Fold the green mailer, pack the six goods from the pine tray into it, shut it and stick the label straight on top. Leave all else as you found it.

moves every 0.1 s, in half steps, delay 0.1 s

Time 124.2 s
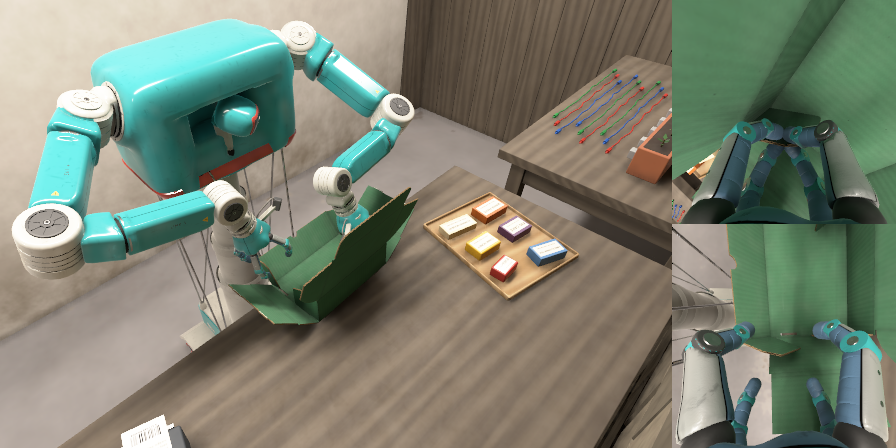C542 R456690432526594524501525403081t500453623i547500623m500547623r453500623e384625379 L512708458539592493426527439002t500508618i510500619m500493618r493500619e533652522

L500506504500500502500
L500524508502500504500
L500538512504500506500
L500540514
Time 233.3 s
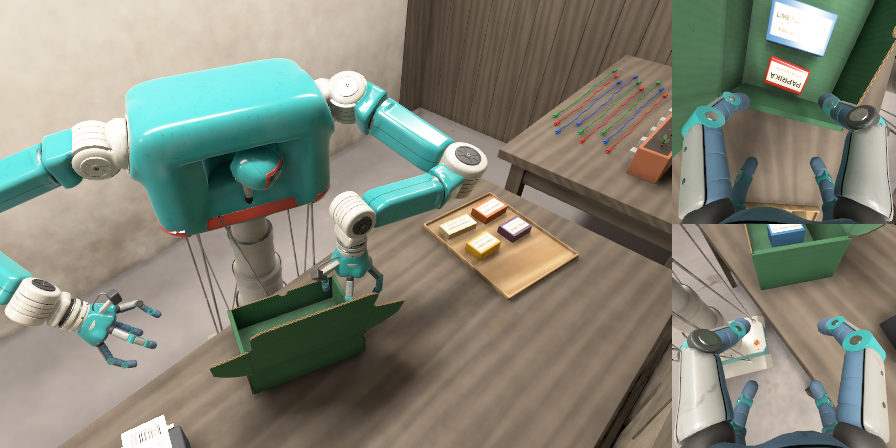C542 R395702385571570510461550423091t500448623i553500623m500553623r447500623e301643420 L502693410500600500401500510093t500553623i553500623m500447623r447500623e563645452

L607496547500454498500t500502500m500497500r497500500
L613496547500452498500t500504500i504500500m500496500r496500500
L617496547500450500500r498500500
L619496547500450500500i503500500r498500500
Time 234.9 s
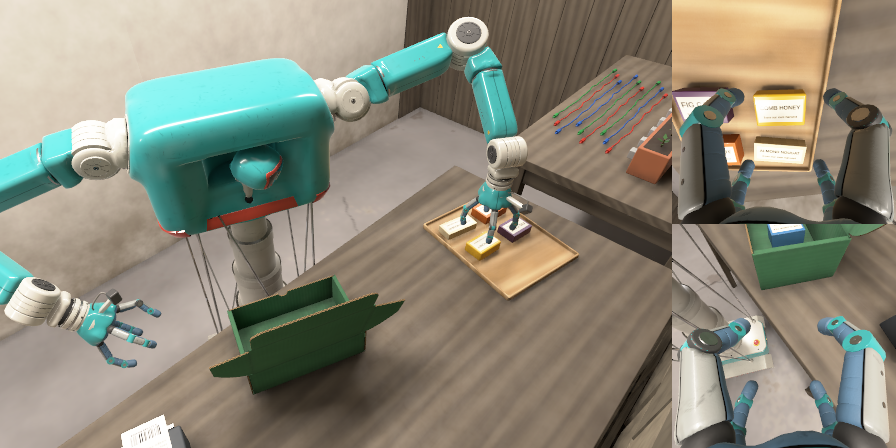C542 R395702385571570510461550423091t500448623i553500623m500553623r447500623e301643420 L591699466500600500480500402105t500559623i560500623m500441623r441500623e574605525

hold
L498498500500500498500
hold
hold
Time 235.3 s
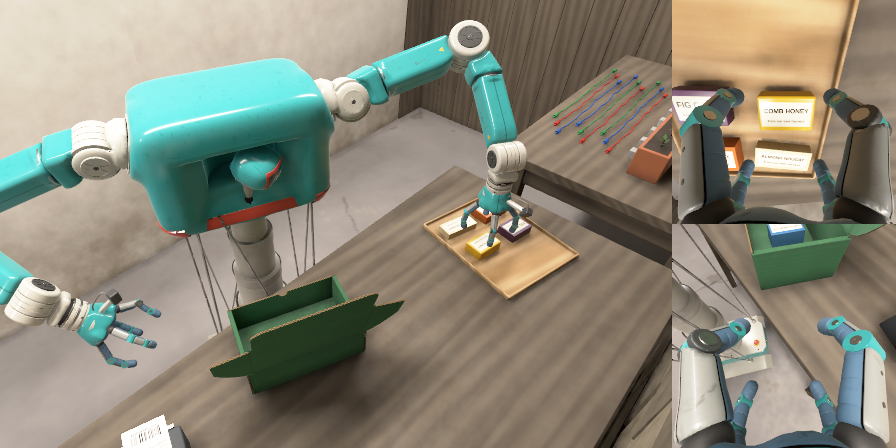C542 R395702385571570510461550423091t500448623i553500623m500553623r447500623e301643420 L592703468500600500483500401105t500559623i560500623m500441623r441500623e575607525

hold
hold
hold
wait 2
L496524498
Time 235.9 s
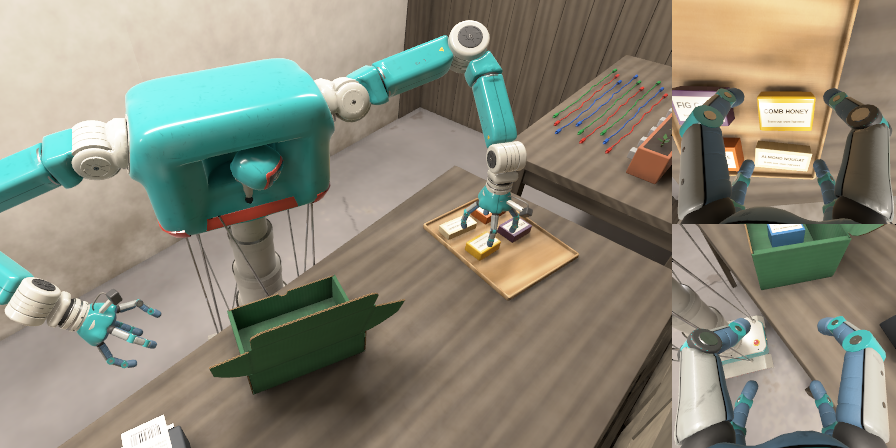C542 R395702385571570510461550423091t500448623i553500623m500553623r447500623e301643420 L592703468500600500483500401105t500559623i560500623m500441623r441500623e575607525

L496548498
L498554500500502500500
L498546500
L498538500
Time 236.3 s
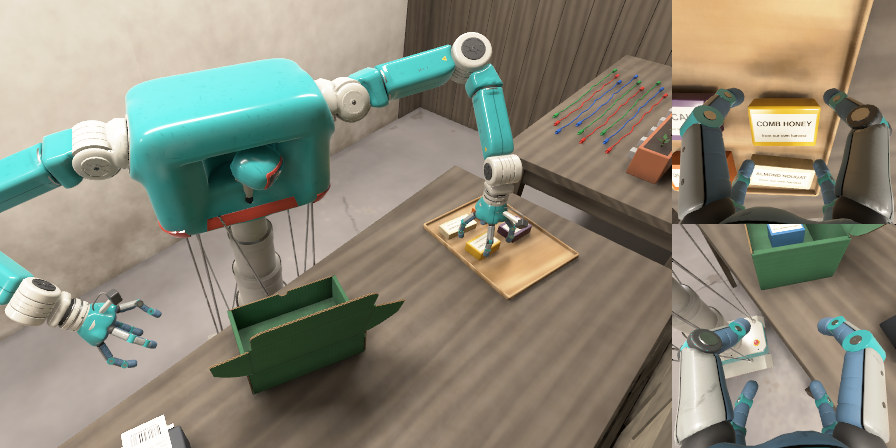C542 R395702385571570510461550423091t500448623i553500623m500553623r447500623e301643420 L591713467500600500482500402105t500559623i560500623m500441623r441500623e576613524

L500530500
L500516500
hold
L500498502
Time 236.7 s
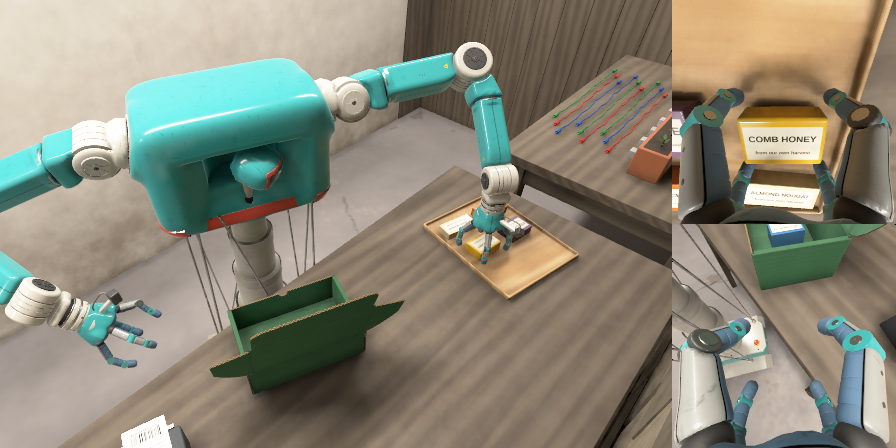C542 R395702385571570510461550423091t500448623i553500623m500553623r447500623e301643420 L591719467500600500482500402105t500559623i560500623m500441623r441500623e578619523

Lt500495500i496500500m500505500r504500500
Lt500488500i489500500m500513500r512500500
Li489500500m500513500r512500500
Lt500492500i489500500m500513500r512500500
Lt500496500i490500500m500505500r505500500
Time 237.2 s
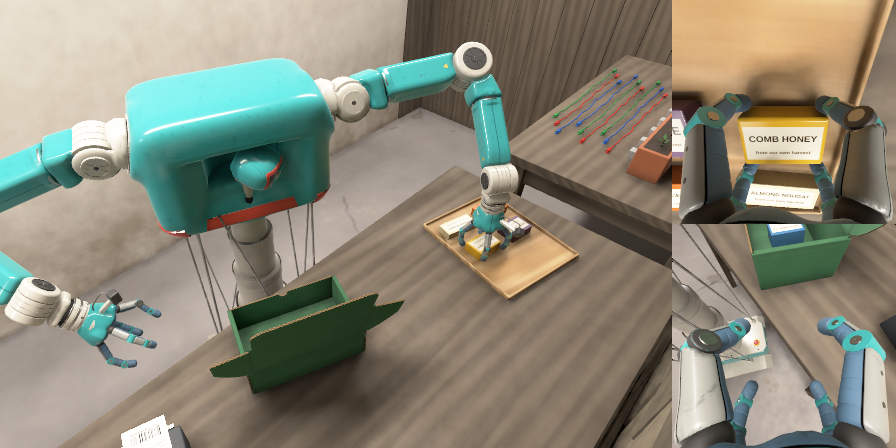C542 R395702385571570510461550423091t500448623i553500623m500553623r447500623e301643420 L591719467500600500482500402084t500549623i550500623m500452623r451500623e578619523

Lt500509500i495500500m500505500r505500500
Lt500504500i496500500m500505500r505500500
Lt500496500i486500498m500515498r515500498
Lt500484499i476500496m500524495r523500495
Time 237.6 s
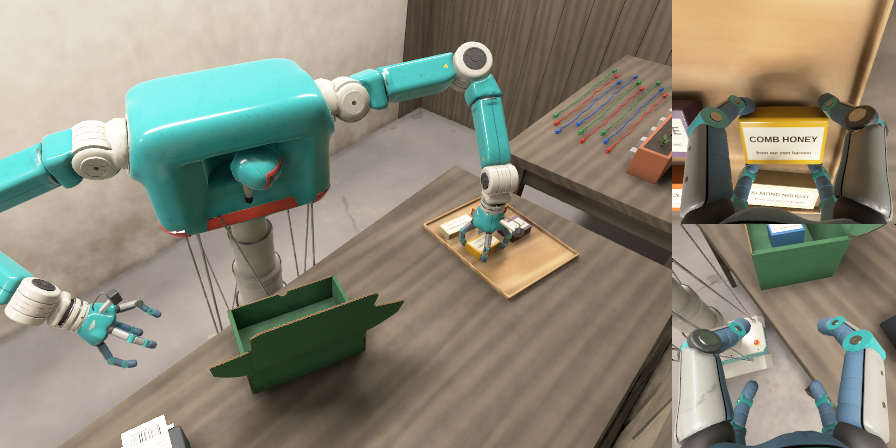C542 R395702385571570510461550423091t500448623i553500623m500553623r447500623e301643420 L591719467500600500482500402084t500553624i547500623m500455623r456500623e578619523

Lt500484499i474500495m500525495r523500495
Lt500486499i474500495
Lr520500496
hold
hold
Lm500524494
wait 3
L498478500
L498456500
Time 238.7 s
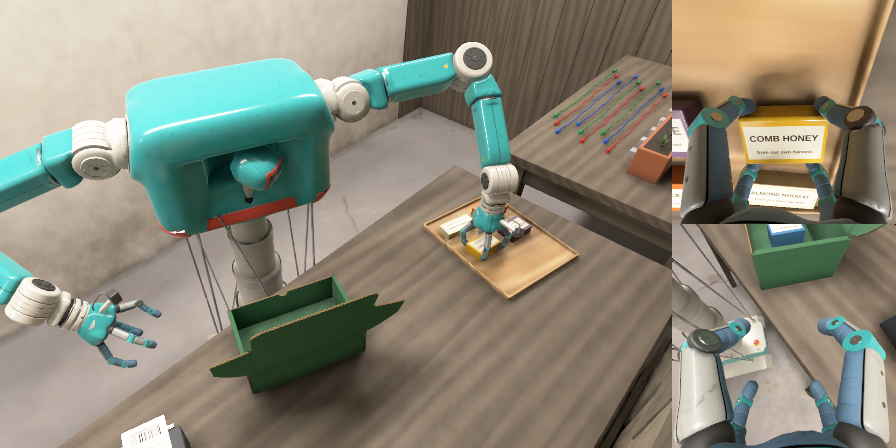C542 R395702385571570510461550423091t500448623i553500623m500553623r447500623e301643420 L591718467500600500482500402078t500549623i546500623m500458623r460500623e578619523

L500434500
L498418498
L490410492500504502500m501523494
L480416480500508502500i474499495m501523494r520499495
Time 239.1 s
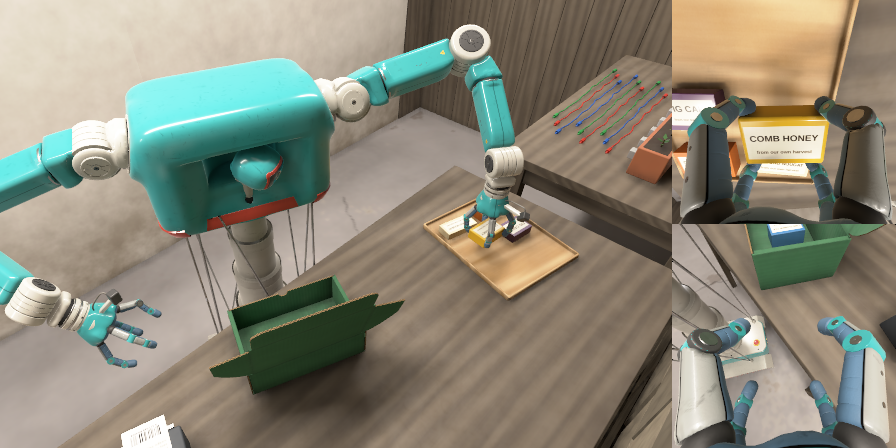C542 R395702385571570510461550423091t500448623i553500623m500553623r447500623e301643420 L591704467500600500482500402078t500549623i546500623m500458623r460500623e575609525

L453444451500522500500i474499495m501523494r520499495
L425474419500536500500i474499495m502523494r520499495
L411490405502542502500i475499495m502523494r520499495
L409494403502542502500i475499495m502523494r520499495
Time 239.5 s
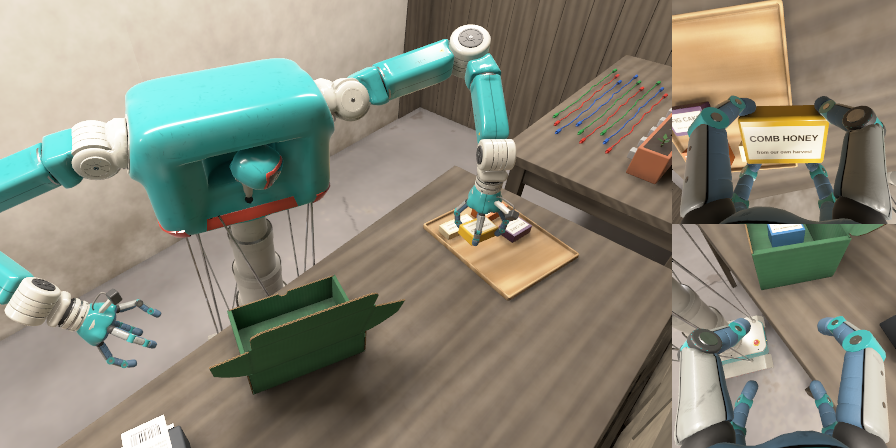C542 R395702385571570510461550423091t500448623i553500623m500553623r447500623e301643420 L581694457500600500467500406078t500549623i546500623m500458623r460500623e576609523

L405496407500544500500i475499495m502523494r520499495e525584420
L399498415498544500500i474499495m502523494r520499495e515570408
L389498427500544502500i475499495m502523494r520499495
L385498439500544502500i475499495m502523494r520499495
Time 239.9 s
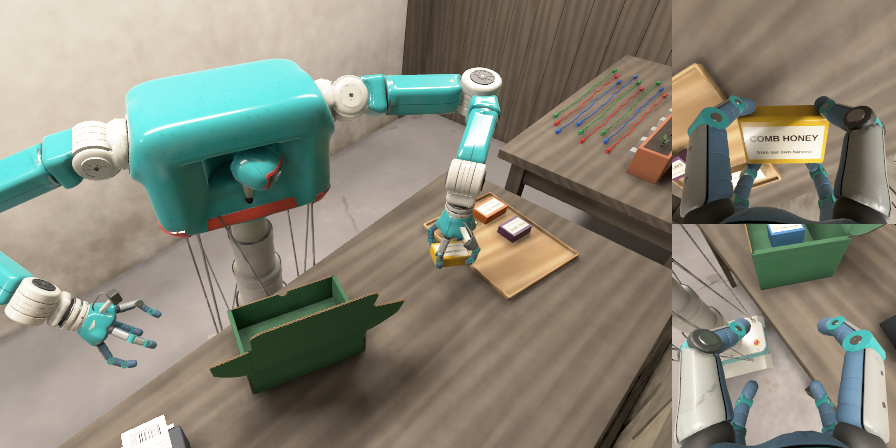C542 R395702385571570510461550423091t500448623i553500623m500553623r447500623e301643420 L558693435500600500435500424078t500549623i546500623m500458623r460500623e581627506

L381498445500544500500i475499495m502523494r520499495
L377498451500544500500i475499495m502523494r520499495
L377498451500542500500i475499495m502523494r520499495
L379498449500542500500i475499495m502523494r520499495
